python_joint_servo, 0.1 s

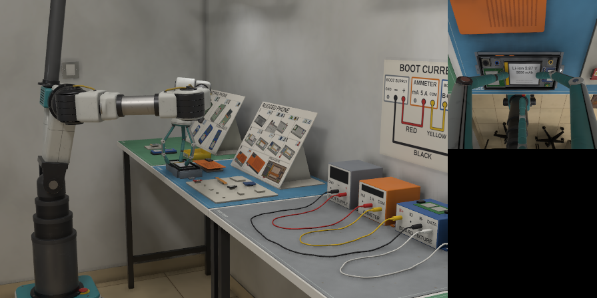R joints 100 33 -88 100 -83 95 8, 485 -47 49, -10 0 -99, -52 -86 5, 69, tips 0 -41 199, 34 20 198, -36 21 199. Torso joints 242. Base. Camera -232 -2102 518, 40 90 -19, 91 -41 0
arm.servo_j([1.740, 0.574, -1.538, 1.738, -1.448, 1.654, 0.145])
arm.gripper.move(0.069)
arm.move_thumb(0.000, -0.041, 0.199)
arm.move_index(0.034, 0.020, 0.198)
arm.move_middle(-0.036, 0.021, 0.199)
torso.move(0.242)
base.move(0.000, 0.000, 0.000)

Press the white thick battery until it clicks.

arm.servo_j([1.727, 0.574, -1.545, 1.735, -1.458, 1.645, 0.141])
arm.gripper.move(0.072)
arm.move_thumb(0.000, -0.042, 0.199)
arm.move_index(0.037, 0.021, 0.199)
